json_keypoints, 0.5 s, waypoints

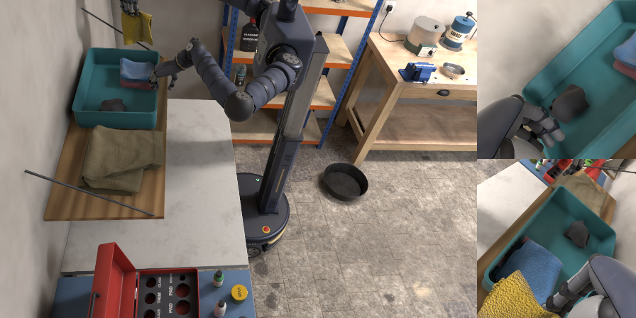R 652 -244 1355, 0 -16 -99, -1 99 -16, 3, tips 15 30 125, 24 47 125, 5 49 126, -13 47 122, -27 49 110. L 517 163 1279, 8 -1 -100, -98 17 -8, 32, tips 15 -23 124, 21 -70 126, 4 -70 125, -13 -71 122, -27 -73 109. Base. Camera 466 1380 2204, -16 -66 -73, -99 10 13
{"right": {"points": [651.5, -224.1, 1473.4, 652.0, -255.1, 1357.0, 651.7, -232.3, 1353.2], "thumb": [15.1, 30.1, 125.2], "index": [23.8, 47.1, 124.6], "middle": [5.1, 49.3, 126.5], "ring": [-12.8, 47.4, 121.7], "little": [-27.2, 48.8, 109.5]}, "left": {"points": [506.6, 164.9, 1398.2, 491.1, 167.6, 1276.4, 542.3, 158.7, 1280.8], "thumb": [15.1, -23.0, 124.1], "index": [20.7, -70.1, 125.6], "middle": [3.9, -70.3, 125.2], "ring": [-12.6, -70.7, 121.9], "little": [-27.3, -73.3, 109.2]}, "base": [0.0, 0.0, 0.000]}

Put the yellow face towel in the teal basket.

{"right": {"points": [650.8, -214.8, 1416.5, 651.9, -253.9, 1302.6, 651.7, -233.6, 1297.5], "thumb": [17.2, 58.0, 115.2], "index": [19.0, 36.1, 119.6], "middle": [5.0, 40.9, 121.8], "ring": [-12.7, 47.3, 121.6], "little": [-28.0, 49.5, 108.7]}, "left": {"points": [506.4, 164.7, 1397.9, 491.3, 167.4, 1276.1, 542.4, 158.9, 1280.6], "thumb": [14.7, -22.5, 124.3], "index": [20.5, -70.0, 124.8], "middle": [4.7, -69.7, 125.3], "little": [-27.2, -73.3, 109.2]}, "base": [0.7, 0.0, -0.001]}
